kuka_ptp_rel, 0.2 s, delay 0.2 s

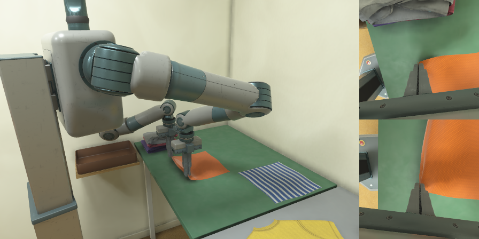R joints 75 15 -117 112 64 -68 25, 423 -20 819, -1 0 -100, 98 -18 -1, 2. L joints 17 22 -32 116 30 -115 122, 460 185 819, 0 1 -100, 98 -18 0, 1. Torso joints 825. Base. Camera -124 -812 1414, 52 79 -33, 83 -55 -3

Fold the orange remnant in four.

R: PTP_REL {A1 1.98, A2 0.93, A3 0.94, A4 0.13, A5 2.18, A6 -0.02, A7 -2.01}
R: GRIP(0.0)
L: PTP_REL {A1 4.13, A2 1.36, A3 -2.30, A4 -0.81, A5 4.45, A6 0.15, A7 3.01}
L: GRIP(0.0)
